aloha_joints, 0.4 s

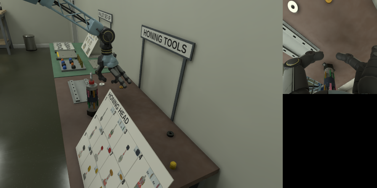R joints -10 44 -37 88 29 55 51, 795 -189 124, 5 -4 -100, 8 -100 4, 34, tips 0 -30 158, 30 125 157, 0 28 160, -30 124 157. Torso joints 436. Camera 15 -759 580, 80 36 -48, 45 -89 9
[-0.174, 0.769, -0.643, 1.528, 0.507, 0.956, 0.890, 0.22, 0.000, -0.030, 0.158, 0.030, 0.125, 0.157, 0.000, 0.028, 0.160, -0.030, 0.124, 0.157, 0.436]

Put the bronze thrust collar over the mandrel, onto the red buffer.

[-0.125, 0.967, -0.610, 1.245, 0.581, 0.998, 1.026, 0.23, 0.000, -0.029, 0.158, 0.030, 0.124, 0.157, 0.000, 0.028, 0.160, -0.030, 0.124, 0.157, 0.436]
